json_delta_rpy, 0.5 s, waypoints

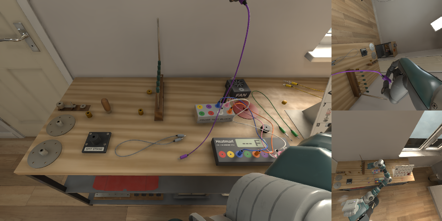R 384 -380 505, 56 0 -83, 10 99 6, 2, tips 18 34 106, 20 57 108, 6 45 63, -10 43 56, -22 42 51. Base. Camera 118 -45 597, 57 -33 -76, -51 -86 0

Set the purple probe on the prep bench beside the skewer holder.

{"arm": {"position": {"x": 44.5, "y": -17.7, "z": -108.3}, "rotation": {"roll": -14.1, "pitch": 8.8, "yaw": 7.8}, "grip": 0.00, "thumb": {"thumb_x": 1.8, "thumb_y": 5.1, "thumb_z": -2.0}, "index": {"index_x": 0.3, "index_y": -7.0, "index_z": -4.9}, "middle": {"middle_x": 0.0, "middle_y": 0.0, "middle_z": -0.1}, "ring": {"ring_x": -0.1, "ring_y": 0.3, "ring_z": -0.2}, "little": {"little_x": 0.7, "little_y": -0.8, "little_z": 0.7}}, "base": {"forward": 0.1, "left": 0.1, "turn_left": 0.0}}
